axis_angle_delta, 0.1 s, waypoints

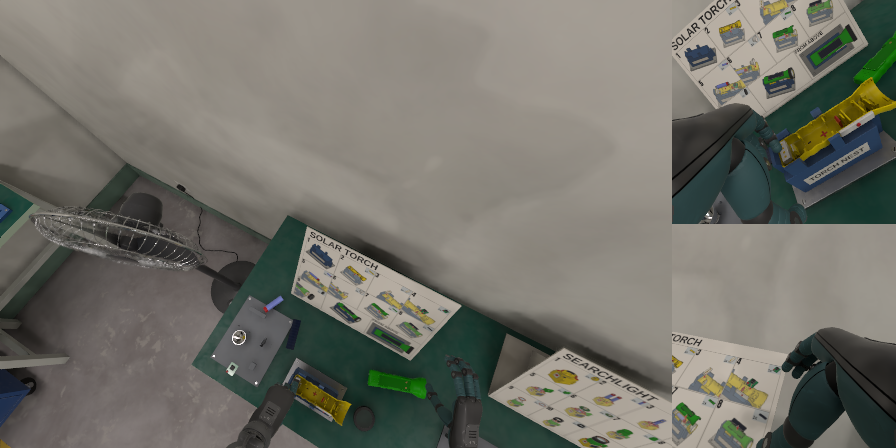R 165 -240 1026, 72 26 -64, 69 -31 65, 80, tips 15 -1 124, 21 94 125, 4 95 125, -12 95 122. L 59 120 903, 0 1 -100, -93 37 0, 43, tips 15 -7 119, 15 -87 120, 6 -43 74, -10 -40 66. Base. Head 6 69. Camera 216 6 1790, 36 4 -93, 10 -99 0

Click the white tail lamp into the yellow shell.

right position: 0.0 0.0 0.0; rotation: 0.99 0.03 -0.10 0.5; gripper: 8.0; thumb: 0.0 0.0 0.0; index: 0.0 0.0 0.0; ring: 0.0 0.0 0.0
left position: 0.0 0.1 -0.4; rotation: -0.36 0.49 -0.79 0.1; gripper: 4.3; thumb: 0.0 0.0 0.0; index: 0.0 0.0 0.0; middle: 0.0 -0.1 -0.1; ring: 0.0 0.0 0.0
base: 0.0 0.0 0.0
head: -0.9 0.1
